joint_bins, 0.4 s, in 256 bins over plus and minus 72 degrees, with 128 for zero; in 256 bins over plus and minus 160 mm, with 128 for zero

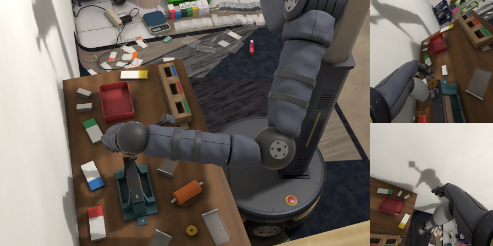R joints 98 18 -78 100 -117 97 -103, 542 6 403, 0 0 -100, 100 0 0, 96, tips 15 -12 123, 21 106 124, 4 106 125, -13 107 122, -28 104 102. L joints 20 49 -12 86 81 -76 -54, 512 365 109, -1 0 -100, -53 85 0, 30, tips 15 -25 124, 23 -69 125, 6 -70 125, -10 -40 66, -21 -39 59. Torso joints 750. Camera 360 993 1029, 0 -62 -79, -100 1 -1

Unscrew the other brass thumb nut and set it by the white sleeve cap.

128 128 128 128 128 128 128 255 128 128 128 128 128 128 128 128 128 128 128 128 128 128 128 128 128 128 128 128 128 128 21 128 121 128 128 134 128 128 133 128 128 128 128 128 128 128 128
